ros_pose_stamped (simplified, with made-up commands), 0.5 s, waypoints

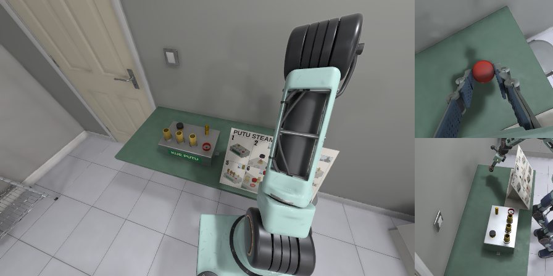R 538 -286 118, 37 -19 -91, -45 -89 1, 38. Camera -3 138 704, 65 3 -76, 4 -100 0
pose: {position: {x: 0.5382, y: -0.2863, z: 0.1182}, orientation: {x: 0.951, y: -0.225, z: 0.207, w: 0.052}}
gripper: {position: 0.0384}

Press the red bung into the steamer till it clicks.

pose: {position: {x: 0.5450, y: -0.1369, z: 0.2370}, orientation: {x: 0.976, y: -0.062, z: 0.208, w: 0.014}}
gripper: {position: 0.0282}
